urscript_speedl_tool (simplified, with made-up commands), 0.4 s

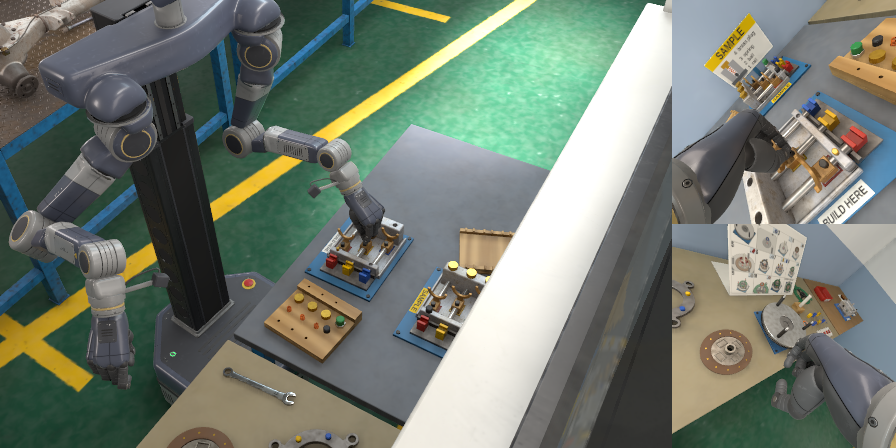R -417 1136 724, 1 100 0, 8 0 -100, 10, tips 18 29 106, 18 65 108, 6 43 74, -10 40 66, -21 39 59. L 53 1297 1228, 2 100 -3, -71 4 70, 0, tips 12 -46 122, 17 -53 125, 7 -45 63, -10 -43 56, -22 -42 51. Base. Camera 1358, -1 71 70, 100 2 0

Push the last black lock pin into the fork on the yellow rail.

right: speedl(in_tool([0.003, 0.002, 0.001, 0.00, 0.00, 0.00]), a=5)
right: rq_move(227)
right: set_thumb([0.000, 0.000, 0.000])
right: set_index([0.000, 0.000, 0.000])
right: set_middle([0.000, 0.000, 0.000])
right: set_ring([0.000, 0.000, 0.000])
right: set_little([0.000, 0.000, 0.000])
left: speedl(in_tool([-0.002, -0.002, 0.002, 0.00, 0.00, 0.00]), a=5)
left: rq_move(255)
left: set_thumb([-0.003, 0.019, 0.018])
left: set_index([-0.004, -0.014, 0.019])
left: set_middle([0.000, 0.000, 0.000])
left: set_ring([0.000, 0.000, 0.000])
left: set_little([0.000, 0.000, 0.000])
set_base([0.000, 0.000, 0.000])
